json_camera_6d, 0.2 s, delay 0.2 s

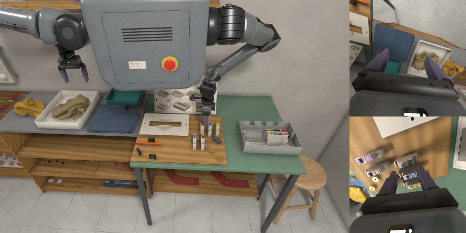R 180 15 1241, 2 76 65, 18 -64 75, 58. L -508 -191 1101, 2 77 64, -100 3 0, 94. Base. Camera 926, -3 -77 -64
{"right": {"position": [0.180, 0.015, 1.241], "rotation": [-0.984, -0.097, 0.151, 0.178, -0.640, 0.747], "gripper": 0.058}, "left": {"position": [-0.508, -0.191, 1.101], "rotation": [0.023, 0.642, -0.766, -0.999, 0.033, -0.002], "gripper": 0.094}, "base": [0.000, 0.000, 0.000]}

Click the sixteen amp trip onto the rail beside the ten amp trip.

{"right": {"position": [0.170, 0.013, 1.242], "rotation": [-0.996, -0.036, 0.078, 0.083, -0.647, 0.758], "gripper": 0.058}, "left": {"position": [-0.508, -0.191, 1.101], "rotation": [0.023, 0.642, -0.766, -0.999, 0.034, -0.001], "gripper": 0.094}, "base": [0.000, 0.000, 0.000]}
